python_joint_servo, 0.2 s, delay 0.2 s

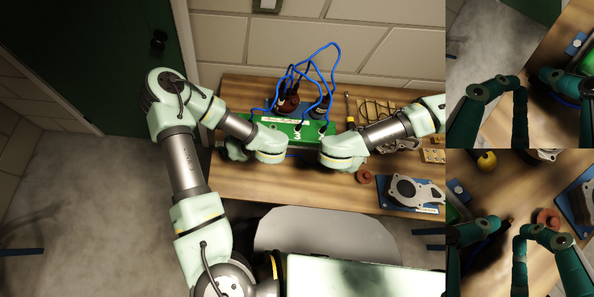R joints 100 10 -124 122 -139 117 47, 404 -160 78, 23 -56 -80, -91 -42 3, 18, tips 0 -33 146, 7 4 147, -8 4 147. L joints 98 30 -124 132 -157 125 32, 407 265 82, 26 55 -79, 88 -46 -3, 17, tips 0 33 146, 7 -4 147, -8 -3 147. Torso joints 398. Base. Camera 111 225 796, 38 5 -93, 11 -99 -1
right.servo_j([1.746, 0.181, -2.156, 2.133, -2.430, 2.044, 0.823])
right.gripper.move(0.018)
right.move_thumb(0.000, -0.033, 0.146)
right.move_index(0.007, 0.004, 0.147)
right.move_middle(-0.008, 0.004, 0.147)
left.servo_j([1.716, 0.525, -2.166, 2.299, -2.739, 2.179, 0.564])
left.gripper.move(0.017)
left.move_thumb(0.000, 0.033, 0.146)
left.move_index(0.007, -0.004, 0.147)
left.move_middle(-0.008, -0.003, 0.147)
torso.move(0.398)
base.move(0.000, 0.000, 0.000)

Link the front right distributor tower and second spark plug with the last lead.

right.servo_j([1.720, 0.168, -2.167, 2.114, -2.444, 2.036, 0.834])
right.gripper.move(0.017)
right.move_thumb(0.000, -0.034, 0.146)
right.move_index(0.006, 0.004, 0.147)
right.move_middle(-0.007, 0.004, 0.146)
left.servo_j([1.691, 0.511, -2.176, 2.286, -2.753, 2.173, 0.578])
left.move_thumb(0.000, 0.034, 0.146)
left.move_middle(-0.007, -0.004, 0.147)
